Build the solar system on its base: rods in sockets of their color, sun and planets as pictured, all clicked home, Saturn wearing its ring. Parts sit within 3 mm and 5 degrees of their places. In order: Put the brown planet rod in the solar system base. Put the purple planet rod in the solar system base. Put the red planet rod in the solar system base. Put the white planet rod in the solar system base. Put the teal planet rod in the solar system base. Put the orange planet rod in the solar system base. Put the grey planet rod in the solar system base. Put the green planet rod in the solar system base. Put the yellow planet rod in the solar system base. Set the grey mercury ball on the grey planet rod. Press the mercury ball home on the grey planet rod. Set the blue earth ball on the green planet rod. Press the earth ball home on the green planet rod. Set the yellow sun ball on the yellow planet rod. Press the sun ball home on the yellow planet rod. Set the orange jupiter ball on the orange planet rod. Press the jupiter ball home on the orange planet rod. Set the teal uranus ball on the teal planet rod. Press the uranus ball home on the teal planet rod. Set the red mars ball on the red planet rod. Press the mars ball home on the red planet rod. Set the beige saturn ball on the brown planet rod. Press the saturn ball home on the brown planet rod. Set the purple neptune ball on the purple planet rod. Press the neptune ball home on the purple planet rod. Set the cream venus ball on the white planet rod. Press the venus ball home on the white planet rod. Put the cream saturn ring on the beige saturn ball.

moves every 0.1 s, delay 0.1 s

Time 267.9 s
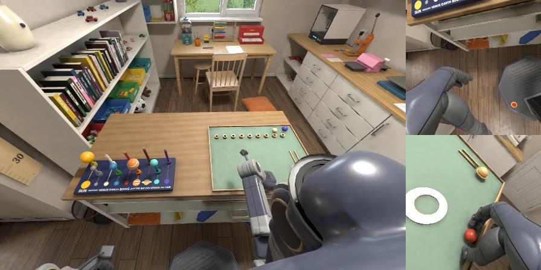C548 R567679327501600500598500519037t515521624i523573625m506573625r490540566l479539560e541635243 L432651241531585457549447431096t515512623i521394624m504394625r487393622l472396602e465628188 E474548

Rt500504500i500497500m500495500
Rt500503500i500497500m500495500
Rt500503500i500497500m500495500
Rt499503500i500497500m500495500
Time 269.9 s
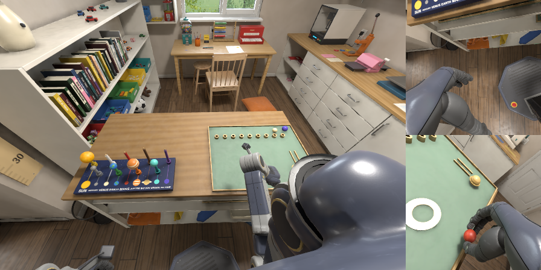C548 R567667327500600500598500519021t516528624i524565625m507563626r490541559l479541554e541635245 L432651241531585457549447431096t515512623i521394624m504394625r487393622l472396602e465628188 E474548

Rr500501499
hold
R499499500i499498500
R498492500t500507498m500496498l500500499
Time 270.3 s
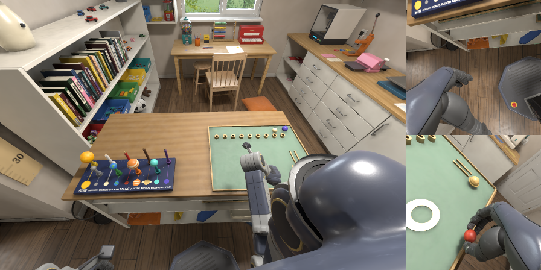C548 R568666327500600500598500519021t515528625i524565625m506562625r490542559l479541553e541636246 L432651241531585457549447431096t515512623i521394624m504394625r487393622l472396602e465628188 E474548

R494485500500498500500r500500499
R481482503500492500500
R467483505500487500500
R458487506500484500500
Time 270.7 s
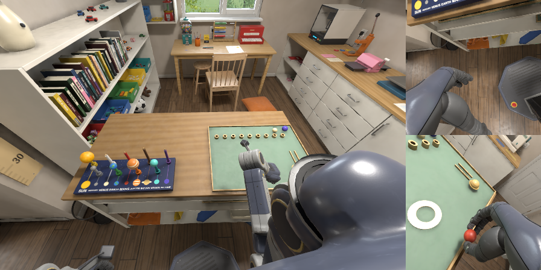C548 R561660328501600500596499527020t515528624i523565625m506562625r490542558l478541553e542636247 L432651241531585457549447431096t515512623i521394624m504394625r487393622l472396602e465628188 E474548

R455490507500483500500
R455492507500483500500
R455492507500483500500
R454492508500482501500
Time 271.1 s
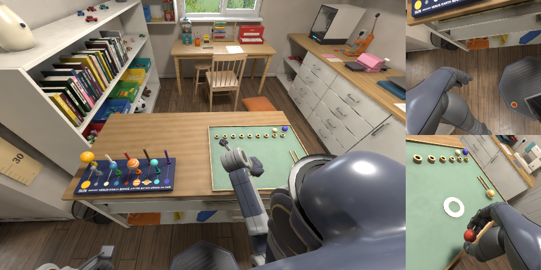C548 R541656332501600500586499551020t515528624i523565625m506562625r490542558l478541553e544637251 L432651241531585457549447431096t515512623i521394624m504394625r487393622l472396602e465628188 E474548

R454493507500482501500
R455493507500483500500
R455492507500483500500
R455492507500482501500
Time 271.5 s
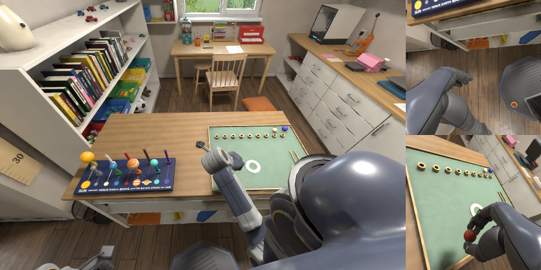C548 R521652335501600500569499572020t515528624i523565625m506562625r490542558l478541553e541638260 L432651241531585457549447431096t515512623i521394624m504394625r487393622l472396602e465628188 E474548

R455492507500482501500
R455492507500483501500
R455491507500483500500
R455492507500483500500
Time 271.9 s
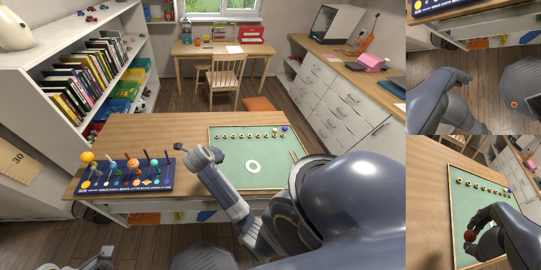C548 R500649339501600500547499588020t515528624i523565625m506562625r490542558l478541553e536637270 L432651241531585457549447431096t515512623i521394624m504394625r487393622l472396602e465628188 E474548

R455492507500483501500
R455492507500482501500
R455491507500482501500
R455491506500483501500
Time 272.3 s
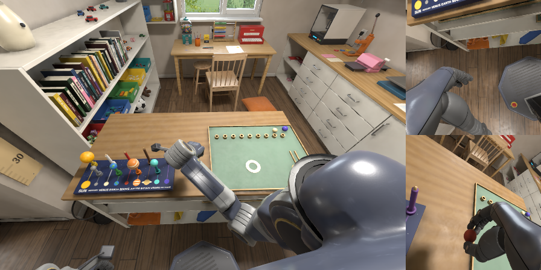C548 R480646343501600500521500598020t515528624i523565625m506562625r490542558l478541553e528635280 L432651241531585457549447431096t515512623i521394624m504394625r487393622l472396602e465628188 E474548

R455492506500483501500
R456492507500482500500
R456491507500482500500
R455491507500483501500
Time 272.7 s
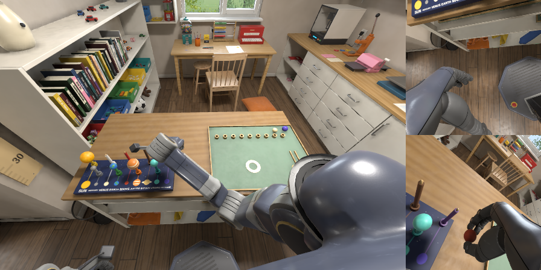C548 R460642346501600500494500600020t515528624i523565625m506562625r490542558l478541553e519630289 L432651241531585457549447431096t515512623i521394624m504394625r487393622l472396602e466628188 E474548

R455492507500483501500t499506498i500497499m501495498r500501499
R456492507500483501500
R455492507500482501500
R455492507501482501500
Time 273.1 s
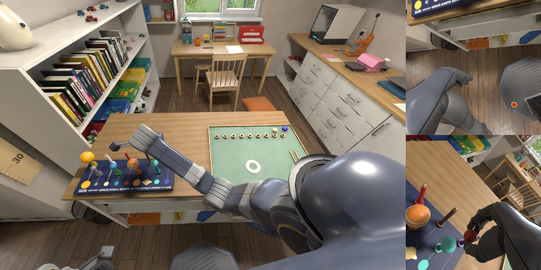C548 R439639350501600500468501595021t514528624i523564625m507562625r490543557l478541552e509623297 L432651241531585457549447431096t515512623i521394624m504394625r487393622l472396602e466628188 E474548

R456491507501483501500
R456491507500483501500
R456492508500483501500
R457496507500483501500
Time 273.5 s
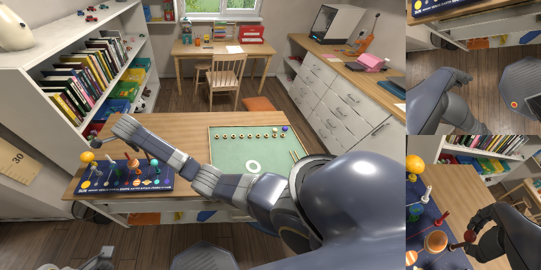C548 R419635353501600500444501583021t514528624i524564625m507562625r490543557l478541552e498612303 L432651241531585457549447431096t515512623i521394624m504394625r487393622l472396602e466628188 E474548

R462502506500485501500
R476509504500491501500
R491513502500496501500
R499509500
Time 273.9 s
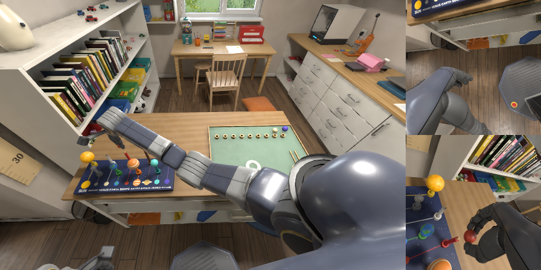C548 R405637356501600500430501571021t514528624i524564625m507562625r490543557l478541552e492604305 L432651241531585457549447431096t515512623i521394624m504394625r487393622l472396602e466628188 E474548

Rt501507499i500499500m499495499
R502500500
hold
hold
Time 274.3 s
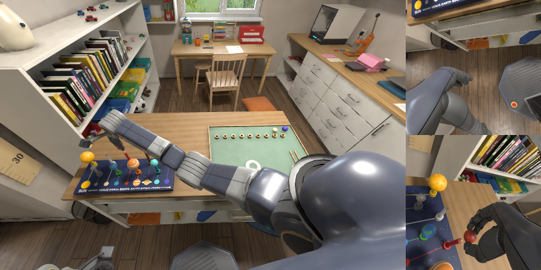C548 R404639356500600500429500571021t515528624i524565625m506562625r490543557l478541552e492604305 L432651241531585457549447431096t515512623i521394624m504394625r487393622l472396602e466628188 E474548

hold
hold
R502499499
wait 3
R502506500501500501500
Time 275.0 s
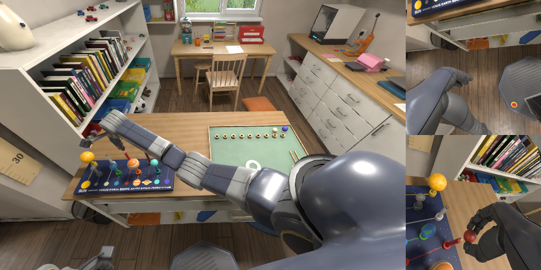C548 R405639356500600500429500571021t515528624i524565625m506562625r490543557l478541552e492604305 L432651241531585457549447431096t515512623i521394624m504394625r487393622l472396602e466628188 E474548

R503512501
R502516501
R501516500
R501514499
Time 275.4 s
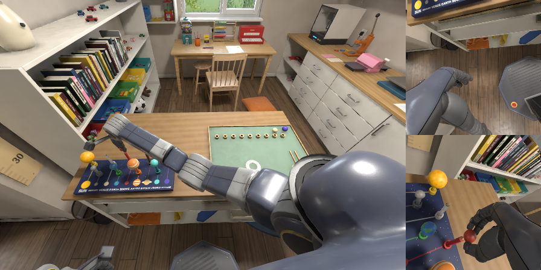C548 R405645357500600501429499571021t515528624i524565625m506562626r490543557l478541552e494607304 L432651241531585457549447431096t515512623i521394624m504394625r487393622l472396602e466628188 E474548

R501510499
hold
hold
hold
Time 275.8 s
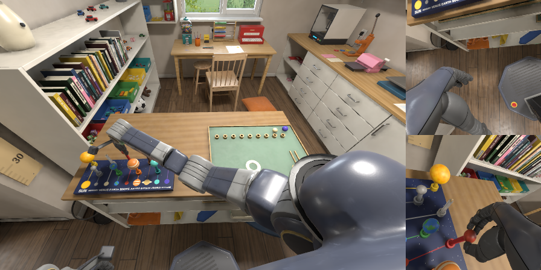C548 R405649356500600501429499571021t515528624i524565625m506562625r490543557l478541552e494607303 L432651241531585457549447431096t515512623i521394624m504394625r487393622l472396602e466628188 E474548

hold
Rt500503500m500497499
Rt500499500i500499500m500499500
Rt500499500i500502500m500502500
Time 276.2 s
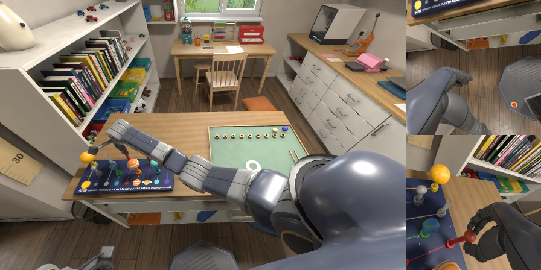C548 R405649356500600501429499571022t515527625i524565625m506562626r490543557l478541552e494607303 L432651241531585457549447431096t515512623i521394624m504394625r487393622l472396602e466628188 E474548

Rt500498500i500504500m500503500
Rt500498500m500503500
Ri500501500m500502500
Rt500499500m500504500r500500502l500499502
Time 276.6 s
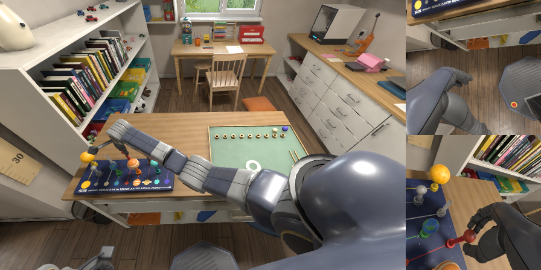C548 R405649356500600501429499571027t515525625i524568625m506565626r490543557l478541552e494607303 L432651241531585457549447431096t515512623i521394624m504394625r487393622l472396602e466628188 E474548

Rr500497504l501498503
R502497499i500500501r500497504l501499505
R502492499r500499503
R502488500i500501500r500500502l500500503
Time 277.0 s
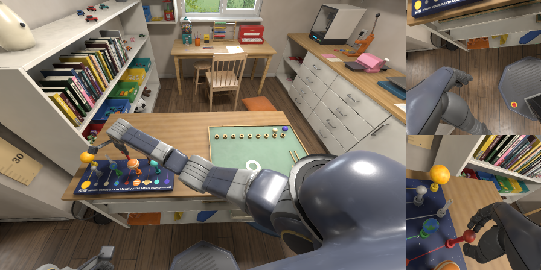C548 R405647356500600501429499571029t515524625i524568626m506569626r490540562l479539557e494607304 L432651241531585457549447431096t515512623i521394624m504394625r487393622l472396602e466628188 E474548

R502487500r500500502
R502491499t500501500r500500502l500500502
Rr500500502
Rr500500502
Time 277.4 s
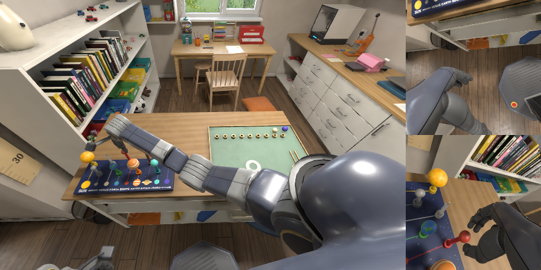C548 R405644356500600501429499571029t515525625i524569625m506569626r490540565l478539559e494607304 L432651241531585457549447431096t515512623i521394624m504394625r487393622l472396602e466628188 E474548

R501499499t500505500i500496500m500495500r500500502
Rt500512500i500488500m500488500
Rt501511497i499495499m500495498r500500499l500500499
Rt500502500i500498500m500497500r500500501l501500500
Rt500501499i500498499m500498499r500500501
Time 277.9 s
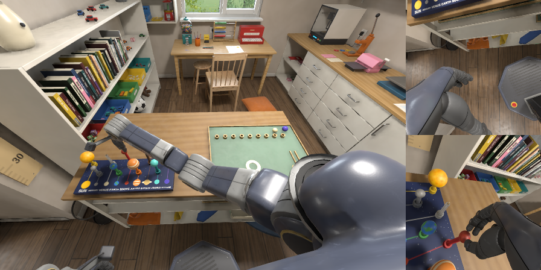C548 R405644356500600501429499571010t516536623i523561625m506561625r490540565l478539559e494607304 L432651241531585457549447431096t515512623i521394624m504394625r487393622l472396602e466628188 E474548

Rt501516495i499489498m499490497r500500499l500500499
Rt500501500i500498500m500497500r499500500l500499500
Rt500501500i499500500m500499500r500500499
Rt502513495i499494497m500493497r500500498l500500499
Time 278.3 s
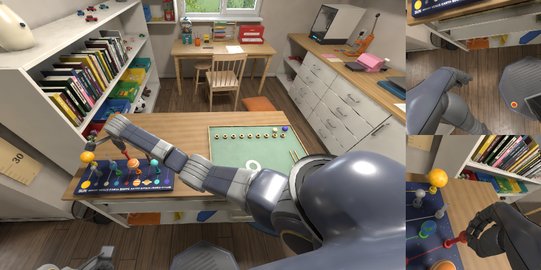C548 R405644356500600501429499571000t516541622i523556624m506555624r490540566l479539559e494607304 L432651241531585457549447431096t515512623i521394624m504394625r487393622l472396602e466628188 E474548

Rt500501500i500499500m500499500r500501500l500501500
Rt501512495i499493498m500494497r500501499l500501499
Rt499492503i501502502m500504502r500500502l500500501
Rt499495502i501503501m500502501r500500501
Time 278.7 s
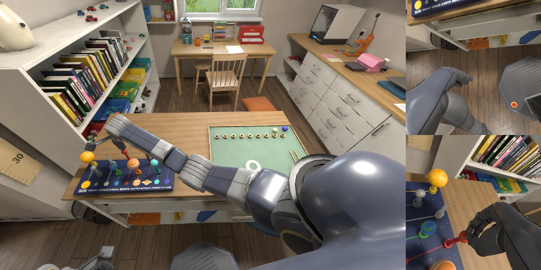C548 R405644356500600501429499571000t516545621i523555624m506553623r490541565l478540559e494607304 L432651241531585457549447431096t515512623i521394624m504394625r487393622l472396602e466628188 E474548

R501502500t499496502r500500498l501500499
R501506500t500496501i500501500m500502501r500500501l501500500
R501508499t500497501r500500501
R502510498
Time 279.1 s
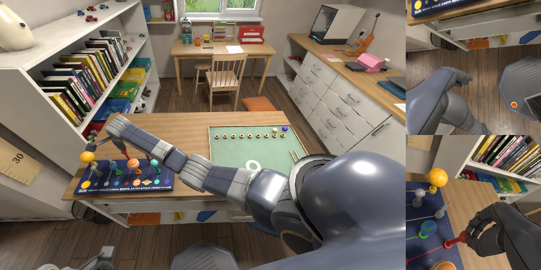C548 R405645357499600501429499571003t515539623i524557625m506556624r490540566l479539559e494607304 L432651241531585457549447431096t515512623i521394624m504394625r487393622l472396602e466628188 E474548

R503513498t500497501i500500501l500500501
R503516499t500501500m500499500
R504518499t501505498i500498499m500498499r500500498l500500498
R503520498r500500497
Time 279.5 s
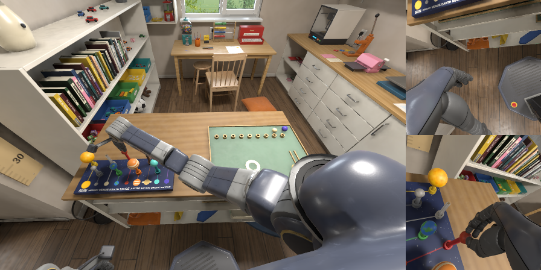C548 R404646357498600502429497570003t515538624i524557625m506556625r490540566l479539559e494607304 L432651241531585457549447431096t515512623i521394624m504394625r487393622l472396602e465628189 E474548

R503521498
R503519497r500500498l500500498
R503511498t501503500i499499500m500499500r500500499l500500499
R503502498t500497501i499503501m500504501r500500502l500500501
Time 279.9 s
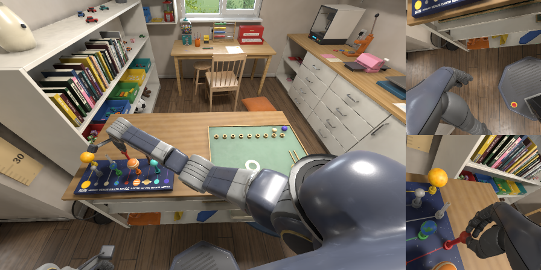C548 R404646358498600502429498571004t515538623i524558625m506557624r490540563l479539557e493607305 L431651242531585457549447431096t515512623i521394624m504394625r487393622l472396602e465629189 E474548

R502498498t500493501i500505501m500506501r500500502
R501497499t500491501i500505500m501506500r500500502l500500502
R502496499t501486501i500511500m500509500r500500502l500500502
Rt500491500i500508500m500507500
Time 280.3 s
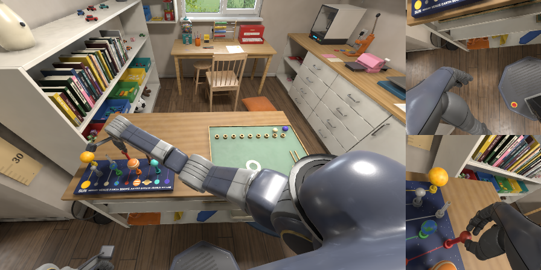C548 R404642353500600501430499571019t515529624i524564625m506564625r490540565l478539559e492605300 L430649238531585457549447431096t515512623i521394624m504394625r487393622l472396602e463626184 E474548

Rt500495500i500505500
hold
Rt500501500i500499500
R500500499
R500505499
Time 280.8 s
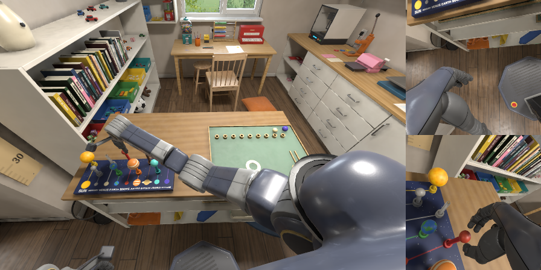C548 R405645356500600501429499571029t515525624i524569625m506569625r490540566l478539560e494607304 L432651241531585457549447431096t515512623i521394624m504394625r487393622l472396602e466628188 E474548

R501510499
R501511499
R500509499
hold
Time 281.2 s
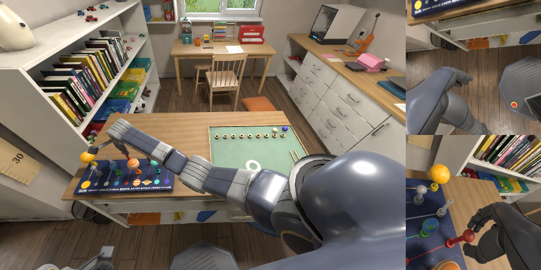C548 R405649356500600501429499571028t515525624i524568625m506569625r490540566l478539560e494608303 L432651241531585457549447431096t515512623i521394624m504394625r487393622l472396602e466628188 E474548

R501501499
hold
Rt500504500i500495500m500495500
hold
Rt500504500
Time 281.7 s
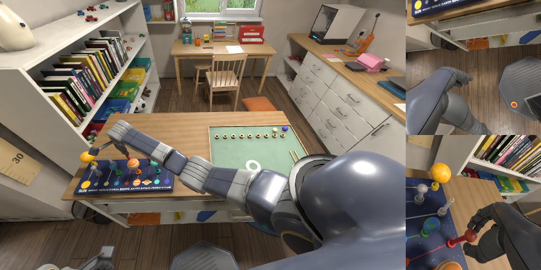C548 R405650356500600501429499571023t515528624i524566626m506565625r490540566l478539560e494608303 L432651241531585457549447431096t515512623i521394624m504394625r487393622l472396602e466628188 E474548

Rt500506499i500497499m500499499r500500499
Rt502516495i499492497m500494497r500500497l501500498
Rt503524491i498488496m500490495
R501498500t502522492m500491496r500500497l501500497
R501496500t502522492i498486496m499490496r500500497
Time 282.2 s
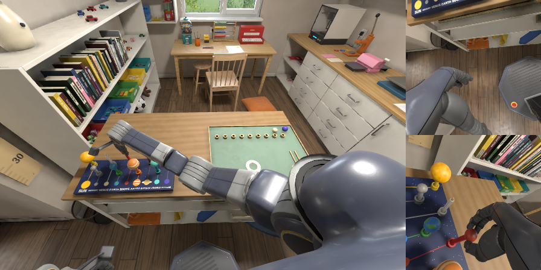C548 R405650356500600500429500571018t515531624i524565625m506563624r490540563l479539557e494608303 L432651241531585457549447431096t515512623i521394624m504394625r487393622l472396602e466628188 E474548

R501495500r500500497l501500497
Rt503523492r500500497
Rr500500497l500500498
Rt503523492m500491497l500500498
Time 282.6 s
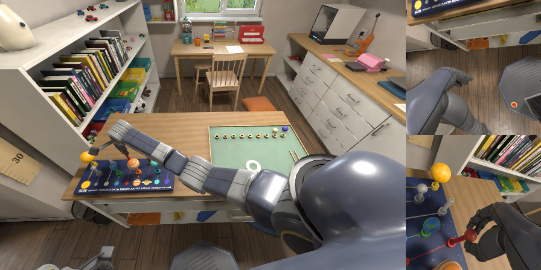C548 R404648353500600500430500571018t515530624i524564625m505562624r491540560l479539554e493606299 L430649238531585457549447431096t515512623i521394624m504394625r487393622l472396602e463626184 E474548

Rt502520493i498488496m501493497r500501497l500500498
Rt501510497i499494498m500496499r500500499l500500499
Rt499500500i500499500m500500499r500500501l500500501
Rt500499500i500501500m499501500
Rt500498500i500503500m500503500
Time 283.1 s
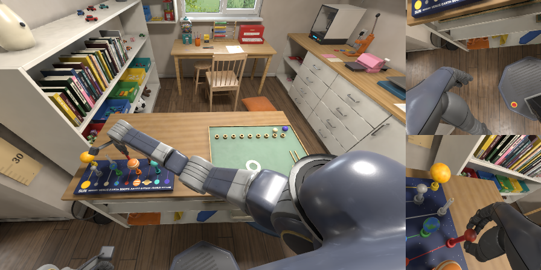C548 R404647353500600501430499571021t515528624i525565626m505563624r491540559l479539553e493605299 L430649238531585457549447431096t515512623i521394624m504394625r487393622l472396602e463626184 E474548

Rt500498500i500504500m500504500
Rt500492500i500508500m500509500r500500502l500500502
Ri499507500m500507501r500500503l500500503
Rm501506501r500500504l500500503
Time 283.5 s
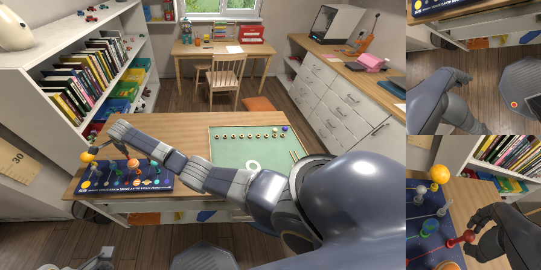C548 R405649357500600501429499571032t515523624i525571626m505570624r491540560l479539555e494608303 L432651241531585457549447431096t515512623i521394624m504394625r487393622l472396602e466628188 E474548

Ri499501500r499501503l500500503
Rr499500503
R502495499
R502487499r500500502l501500501
